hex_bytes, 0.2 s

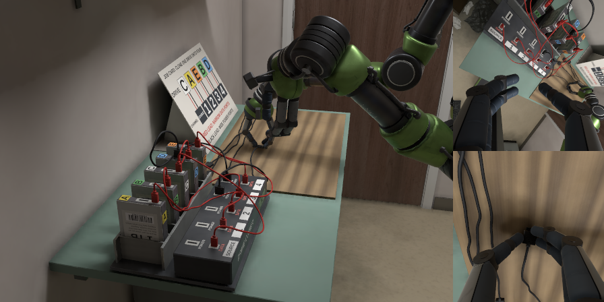R 97 650 1444, 5 100 4, 99 -4 -12, 15, tips 0 -17 147, 12 12 145, -12 18 147. L 84 367 911, -18 93 33, -29 -37 88, 31, tips 0 25 145, 12 -23 147, -12 -23 146. Base. Camera 690, -1 43 90, 100 2 0

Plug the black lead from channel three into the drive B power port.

806805755800800800FFF8008117FB8007CF80A8007CF7F5800800800800800800C03800800800800800800800800800800800800
